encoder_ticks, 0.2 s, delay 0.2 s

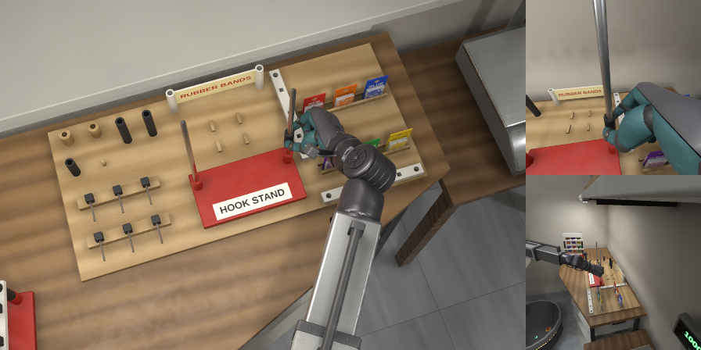R joints 40 88 163 44 -58 -10, 706 -351 142, 32 54 -78, 86 -51 0, 0, tips 15 34 122, 16 63 122, 7 33 76, -8 29 68, -17 31 61. Torso joints 636. Camera 230 -79 1324, 33 -15 -93, -39 -92 1
2503,3045,163,2554,1391,1931,0,15,34,122,16,63,122,7,33,76,-8,29,68,-17,31,61,636

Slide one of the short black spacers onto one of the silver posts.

2504,3006,165,2569,1419,1898,0,17,49,116,18,48,119,7,33,71,-8,29,64,-16,31,59,636
